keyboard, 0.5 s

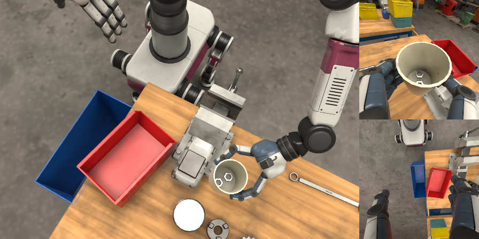R -195 607 458, 0 100 0, 88 0 -47, 126, tips 0 -75 145, 23 74 147, 0 74 147, -23 74 147. L 136 836 139, -79 49 -36, -46 -9 88, 74, tips 0 51 145, 23 -40 147, 0 -41 147, -23 -39 146. Camera 1053, 1 94 34, 100 -1 0

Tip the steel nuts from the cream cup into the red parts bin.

L> a104 r3 w41 i15 e5 j7 x15
